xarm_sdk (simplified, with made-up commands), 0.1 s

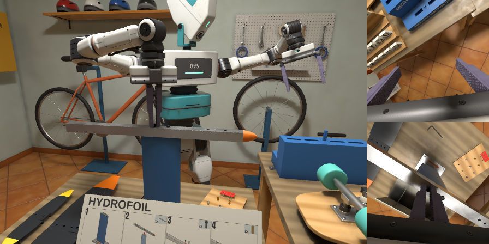R 483 -327 402, 0 0 -100, 19 98 0, 9. L 458 392 480, 34 8 -94, -80 -50 -33, 128. Base. Camera 1102 -547 588, -86 44 -27, 46 89 1
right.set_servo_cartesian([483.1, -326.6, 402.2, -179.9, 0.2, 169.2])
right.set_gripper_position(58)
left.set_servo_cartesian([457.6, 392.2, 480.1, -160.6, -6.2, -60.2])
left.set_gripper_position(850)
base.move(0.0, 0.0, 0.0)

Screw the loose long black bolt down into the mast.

right.set_servo_cartesian([483.1, -326.6, 402.2, -179.9, 0.2, 139.2])
right.set_gripper_position(0)
left.set_servo_cartesian([457.6, 392.3, 480.3, -160.6, -6.3, -60.2])
base.move(0.1, 0.0, 0.0)
